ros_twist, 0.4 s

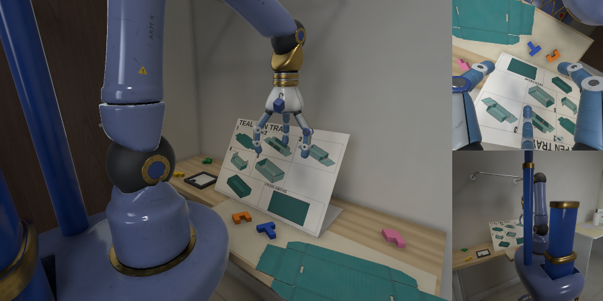R 405 -14 258, -1 1 -100, -5 100 1, 108, tips 0 -65 147, 52 30 147, -52 30 147. Base. Camera -40 -386 439, 55 77 -32, 80 -59 -3

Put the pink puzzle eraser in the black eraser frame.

twist: {linear: {x: 0.109, y: -0.219, z: -0.118}, angular: {x: 0.00, y: 0.00, z: 0.12}}
gripper: {position: 0.077}
thumb: {thumb_x: 0.000, thumb_y: 0.027, thumb_z: 0.000}
index: {index_x: -0.030, index_y: -0.017, index_z: -0.008}
middle: {middle_x: 0.030, middle_y: -0.017, middle_z: -0.008}
cmd_vel: {linear: {x: 0.000, y: 0.000}, angular: {z: 0.000}}
